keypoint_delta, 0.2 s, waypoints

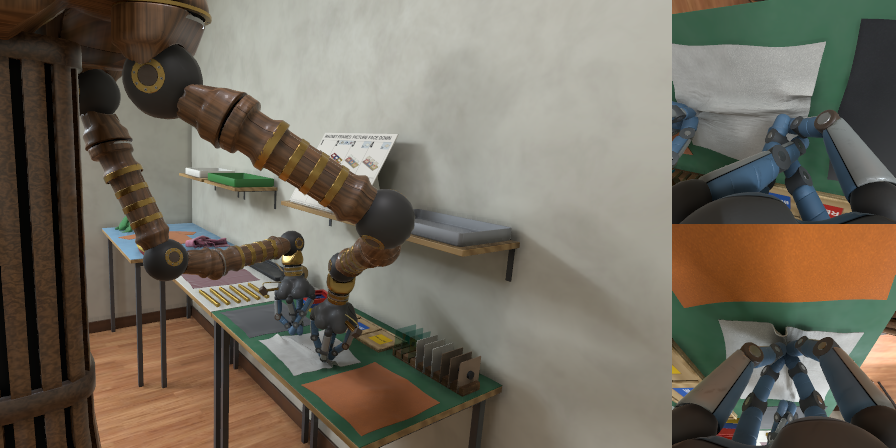R 5 599 1226, -11 98 17, -97 -14 19, 0, tips 0 -8 179, 15 3 177, 2 8 180, -10 2 178. L -95 599 1377, 11 98 -18, -97 14 19, 0, tips 0 12 174, -26 10 162, 14 13 171, 9 -11 174. Base. Camera 627, 1 17 98, 100 -5 0

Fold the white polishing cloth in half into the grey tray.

R500496500t500525482i469497478m498464471r534498475 L500496500500500500500500500t500504506i527490518m486485510r490511507 B500500500
